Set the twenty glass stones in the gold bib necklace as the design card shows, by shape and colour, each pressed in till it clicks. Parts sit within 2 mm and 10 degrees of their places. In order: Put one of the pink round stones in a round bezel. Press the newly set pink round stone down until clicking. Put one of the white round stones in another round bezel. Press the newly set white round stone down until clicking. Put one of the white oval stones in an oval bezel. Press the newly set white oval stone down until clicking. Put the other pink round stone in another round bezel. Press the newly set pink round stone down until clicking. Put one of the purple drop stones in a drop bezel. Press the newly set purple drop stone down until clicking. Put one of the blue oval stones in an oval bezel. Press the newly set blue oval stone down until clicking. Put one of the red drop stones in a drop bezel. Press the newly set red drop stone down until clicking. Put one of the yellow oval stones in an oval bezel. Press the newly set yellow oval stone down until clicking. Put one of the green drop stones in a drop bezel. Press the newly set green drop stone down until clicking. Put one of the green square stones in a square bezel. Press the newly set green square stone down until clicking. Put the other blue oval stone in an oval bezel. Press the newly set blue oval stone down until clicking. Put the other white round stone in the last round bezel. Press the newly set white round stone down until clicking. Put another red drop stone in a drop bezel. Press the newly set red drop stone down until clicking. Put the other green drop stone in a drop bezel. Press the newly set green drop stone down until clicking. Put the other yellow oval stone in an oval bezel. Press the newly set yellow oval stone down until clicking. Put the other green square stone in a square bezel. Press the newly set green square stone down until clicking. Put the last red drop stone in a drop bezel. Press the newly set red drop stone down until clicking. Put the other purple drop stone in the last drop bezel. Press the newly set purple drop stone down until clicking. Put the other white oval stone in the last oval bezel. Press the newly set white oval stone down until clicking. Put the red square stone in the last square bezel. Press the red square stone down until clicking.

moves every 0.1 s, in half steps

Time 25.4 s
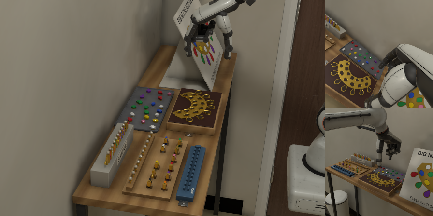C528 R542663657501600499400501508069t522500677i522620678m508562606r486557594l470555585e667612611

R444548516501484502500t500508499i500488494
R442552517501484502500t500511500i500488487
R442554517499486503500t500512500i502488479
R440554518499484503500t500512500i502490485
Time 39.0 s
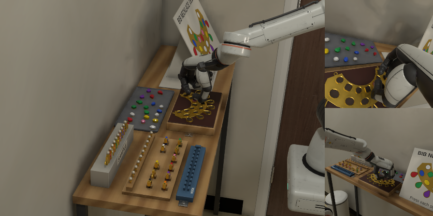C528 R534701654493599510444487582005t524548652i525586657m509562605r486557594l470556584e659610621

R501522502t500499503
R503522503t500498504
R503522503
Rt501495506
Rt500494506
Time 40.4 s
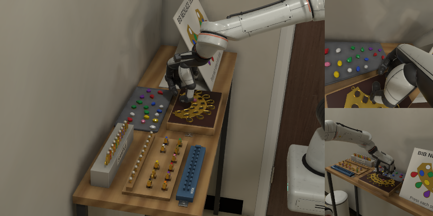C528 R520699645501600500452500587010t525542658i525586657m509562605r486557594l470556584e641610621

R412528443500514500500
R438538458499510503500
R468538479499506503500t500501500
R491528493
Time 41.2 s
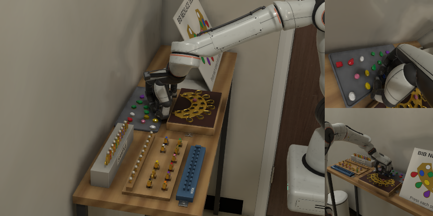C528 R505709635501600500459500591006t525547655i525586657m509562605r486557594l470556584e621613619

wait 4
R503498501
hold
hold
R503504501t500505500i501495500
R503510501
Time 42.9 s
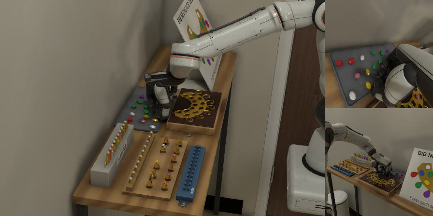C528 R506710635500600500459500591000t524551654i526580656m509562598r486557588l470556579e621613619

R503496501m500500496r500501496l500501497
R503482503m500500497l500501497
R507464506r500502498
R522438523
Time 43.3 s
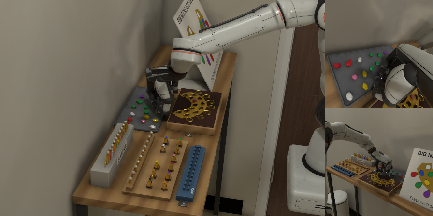C528 R507705636500600500459500591000t524551654i526580656m509562595r486559584l470558576e623613619

R539422544
R558422563
R568442574
R573486579
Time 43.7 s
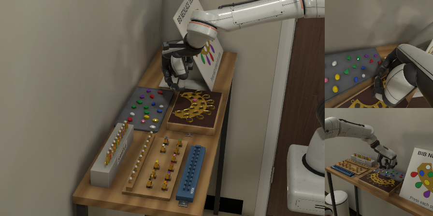C528 R520691651500600500459500591000t524551654i526580656m509562595r486559584l470558576e638610621

R571534575
R553554556
R534548536
R517528517
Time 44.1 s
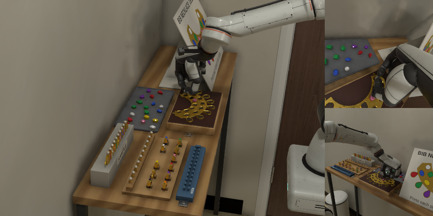C528 R530701661500600499459501591000t524552654i526580656m509562595r486559584l470558576e647609621

R506508504
hold
Rl500500501
Rm500500501
Rr499500501
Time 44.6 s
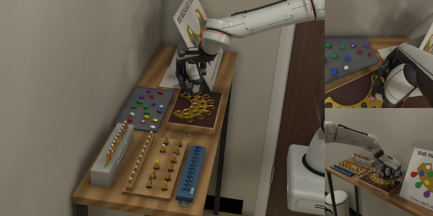C528 R530701661500600500459500591000t524552654i526580656m509562595r486559584l469558577e647609621

R500500500l501500501
R498504501
R498506501
R500506500
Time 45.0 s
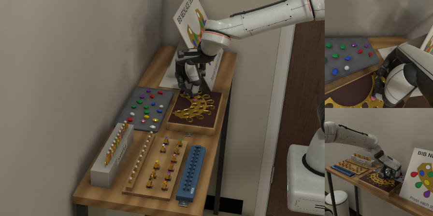C528 R530702661500600500459500591000t524552654i526580656m509562595r486559585l470558577e646609622

R501504502
R501502502
hold
hold
Rt500501500i500499500
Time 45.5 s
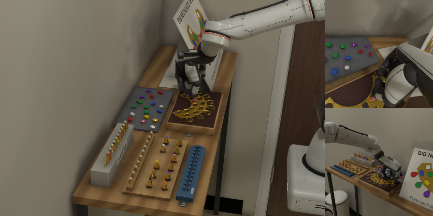C528 R530703661500600500459500591000t524551654i526579656m509562595r486559585l470558577e646609622

Rt500499500i500499500l500500501
Ri500501500l500500501
R502502499t500498500i500502500l501500500
Rt500497500i500503500l501500500
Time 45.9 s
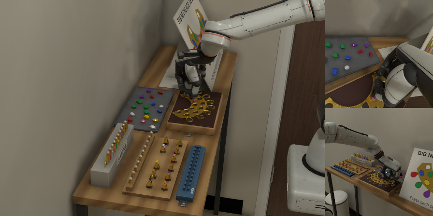C528 R530703661500600500459500591000t524550654i526580656m509562596r485559585l469558578e646609622

Rt500497500i499504500
Rt500497500i499505500m500500502r500499502l500499501
Rm500499505r500498504l501498503
Rm500498505r500498505l501498504
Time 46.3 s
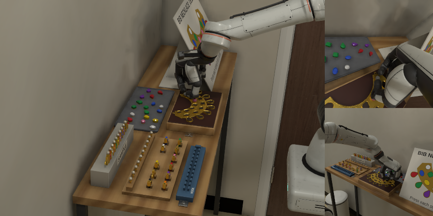C528 R530703661500600500459500591005t524547654i525586656m509562598r486558587l469556579e646609622

R501498502m499499505r500498504l501499504
R501494502r500500503
R500488500m500500503r500500503l500500502
R499484503503500501500m500501503l500500502
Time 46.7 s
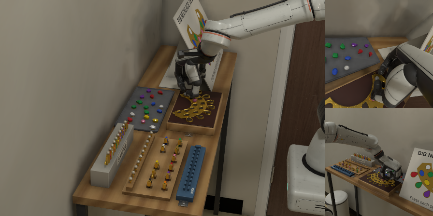C528 R530702661500600500459500591006t524546654i525587656m509560602r486557592l470555583e646609621

R497486508510500504500
R496492512513500506500l501500501
R494498513514500507500m500501501
R496504510511500506500
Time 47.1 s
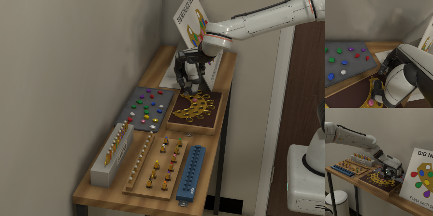C528 R528700664496600509460491591006t524546654i525587656m509561605r486557593l470555585e647609621

R500512504
R501514502
R500518500
R501522502t501500502
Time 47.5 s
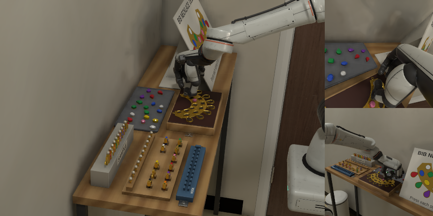C528 R528701665495599511460488591006t523547652i525587656m509562605r486557593l470555585e647609621

R501524502
R501522504t502499504
R501522504
Rt503498505
Rt503498506
Rt503497506
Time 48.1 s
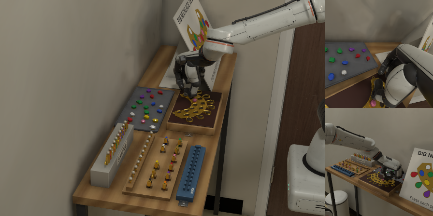C528 R528702664494599510459488591004t523549652i525587656m509562605r486557593l470555585e647609621

R500514504t503497507
R500502504t503496507
R496494500496502495500
R490490491484506491500t503496504
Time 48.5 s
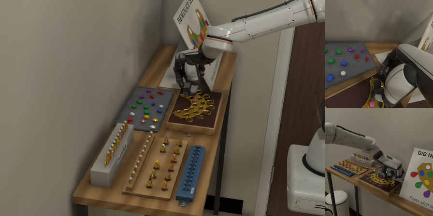C528 R528700664496600509460490591006t525547657i525587656m509562605r486557593l470555585e647610622

R481488469481514490500
R470484441490520496500t500499499
R463488418499526498500t498501496
R458494405500532500500t498502496
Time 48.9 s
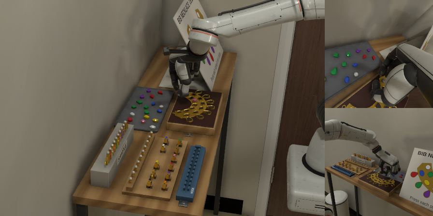C528 R522698652500600500474500596008t526545657i525587656m509562605r486557593l470555585e636610621

R450502397500536500500
R450506397500534500500t499501499
R453514398497534499500
R454526402497534499500
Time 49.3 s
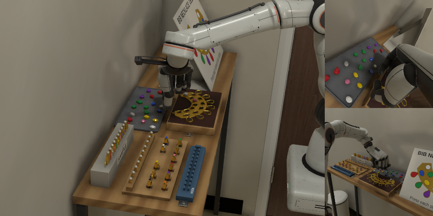C528 R511699630500600501501499600006t525547655i525587656m509562605r486557593l470555585e615615615

R459536415498528501500
R470538437498520501500
R482532462497512499500
R493524481498506501500
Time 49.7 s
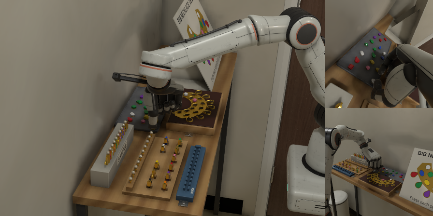C528 R504707615501600501518498598006t524547655i525587656m509562605r486557593l470555585e600624608

R498512494
R503504501
hold
hold
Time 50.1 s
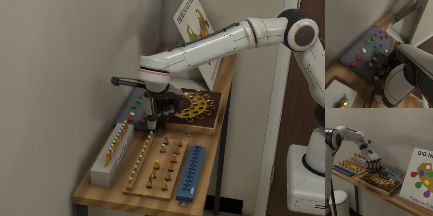C528 R503709614500600501519499598006t524547655i525587656m509562605r486557593l470555585e599624608

hold
R498502501t500504500i501496500
R498506501
Rt500504500i500496500
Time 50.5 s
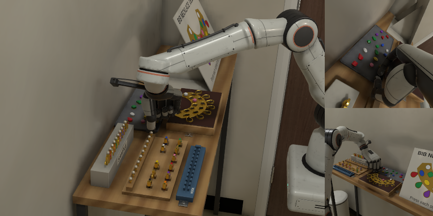C528 R503710614500600501519499598001t524550655i526583656m509562605r486557593l470555585e599625608

R501500502498502501500t500503500i500496500
Rt500503500i500496501
R503500501500500500500t500503500i501496500
Rt500504500i501495500
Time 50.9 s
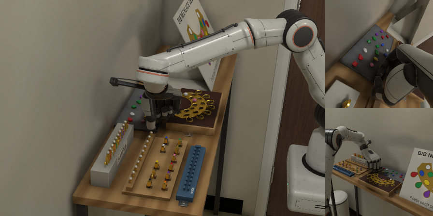C528 R502710614500600501519499598000t524552655i526580657m509562605r486557593l470555585e598625608

Rt500500499i500498499
Rt500502498i500497498m500500496r500501497l500501497
Rr500500496l501500496
R503498501t500504498i500496498m500500495r500500496l501501496
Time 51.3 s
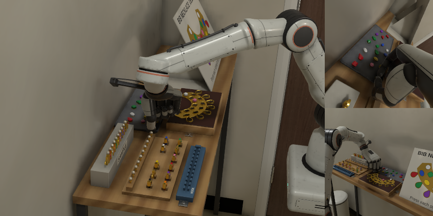C528 R503710614500600500519500598000t524552655i526580657m509562602r486557590l470556582e599625608

R503488503m500500495r500500496l501501496
R506476504500496500500
R520462513500480500500t501504499m500500496r500501496l500501497
R538450524500464500500m500501496l500501497
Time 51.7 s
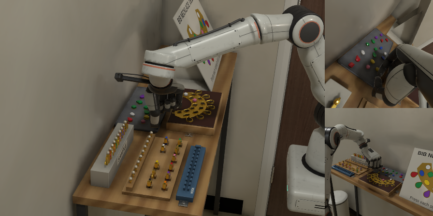C528 R505705616501600500508499600000t524552655i526579657m509562596r486558586l470557578e603622609

R549450532498452501500
R555458536500446500500r500502498
R561462538500442500500
R561470540500440500500
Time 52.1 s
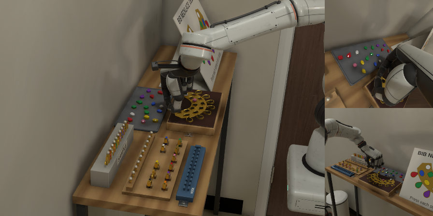C528 R517696624500600500467500594000t524552655i526579657m509563594r486559584l469558576e628612617

R564478541500438500500
R564488541500438500500
R564498541500438500500
R561508540500440500500
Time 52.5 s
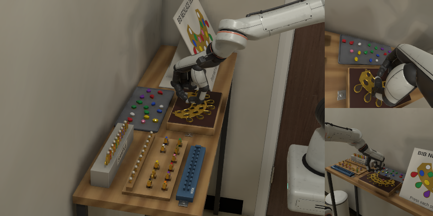C528 R531695632501600500426501567000t524552655i526579657m509563594r486559584l470558576e656610623

R557516535498444501500
R551522531498450501500
R536522524500464500500
R519520516501482502500
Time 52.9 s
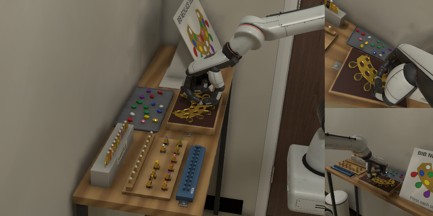C528 R541699638501600501408500539000t524552655i526579657m509563594r486559584l470558576e672613619

R507514506500494500500
R503506503500500500500
Ri500497499
Rt500503498i500498499m500499501r500500501l500500501
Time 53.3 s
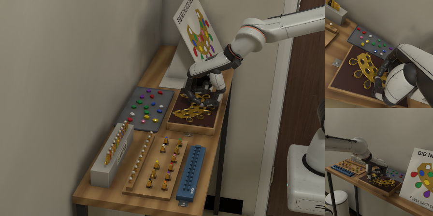C528 R541701638500600500408500538000t525552655i526579657m509563594r486559584l469558576e673614618

Rm500499502
hold
R500500500r500499501l501499501
R497500499
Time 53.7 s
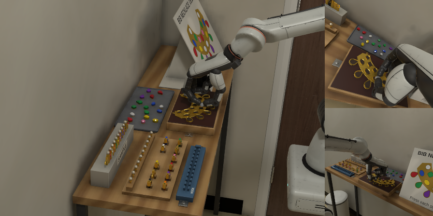C528 R541701638500600500408500538000t524552655i526580657m509562596r486559585l470557577e673614618

hold
hold
hold
R501502502
R499506503
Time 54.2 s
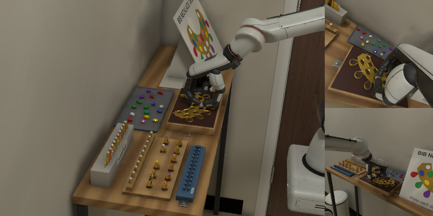C528 R541701638500600501408500538000t524552655i526580657m509562596r486558586l470557578e673613618

R498506501
R500506500
hold
R501502502
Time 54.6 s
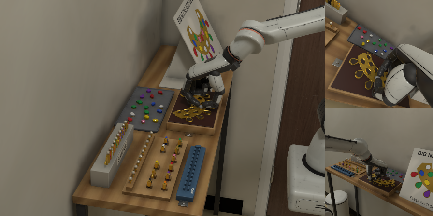C528 R540702638500600501408500538000t524552655i526579657m509562596r486558586l470557578e672613618

hold
hold
Rt500502499m500500501
Rt500501500i500499500
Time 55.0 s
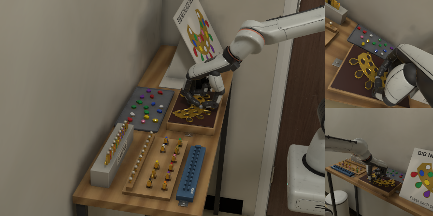C528 R540703638500600501408500538000t524552655i526579657m509562596r486558586l470557578e672613618

Rt500499500i500501500m500500499
Rt500498500i500502500m500500499
Rt500497500i500503500
R500500500t500495500i499506500m500500503r500499502l500499502
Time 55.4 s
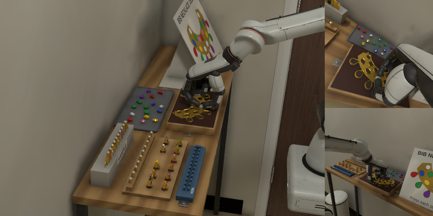C528 R540703638500600501408500538000t524550655i526581657m510562595r486558586l470557578e672613618

Rm500498505r500500503
R500500500500498500500t500498500i499504500m500498505r499501505l500500502
Rm499499505r499501504l500500502
Rr500500503l500500502
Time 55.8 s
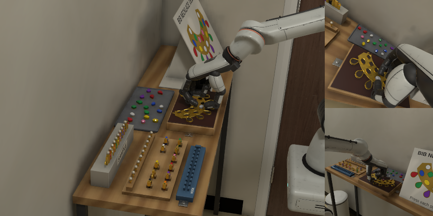C528 R540703638500600501407500538005t524547655i525586657m509560601r486559590l469556580e672613618

R501498502m500501503r500499502l501500502
R501492502m500501502r500499502l501500502
R500486500m500501502r500499502l501500503
R494486502502500506500m500501502
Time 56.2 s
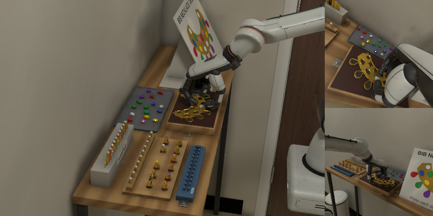C528 R540701638500600501407500538006t524547655i525587657m509561604r486558593l470556583e673613618

R487488505505500513500
R486496508506500515500
R487502505503500514500
R494508502501500508500
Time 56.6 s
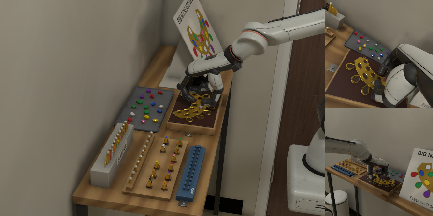C528 R537700640491599504408490537006t524547655i525587657m509561605r486557593l470556584e675614618

R498512501501500504500
R501516502
R501522502
R501524502
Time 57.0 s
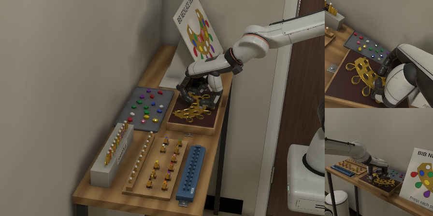C528 R537702640489599505408488537004t524549652i525587657m509561605r486557593l470556584e675614618

R501524502t500497503
Rt501496504
Rt501496505
Rt501495506
hold
R501520502t501494507
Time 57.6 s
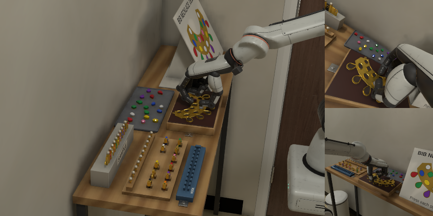C528 R537702640489599504408488537003t524549652i525587657m509561605r486557593l470556584e674614618

R501508504t501493508
R499496503499502498500t502493508
R487490499496504489500t501492507
R468490491494506479500t501493504
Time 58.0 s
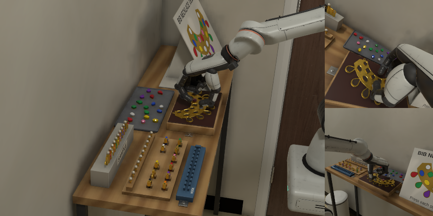C528 R535700639495600502408495540010t525543660i525587657m509561605r486557593l470556584e672613619

R442488478495512483500t500497501
R420488467498518494500t499503496
R408496464500520500500t499505495
R404506461501520502500
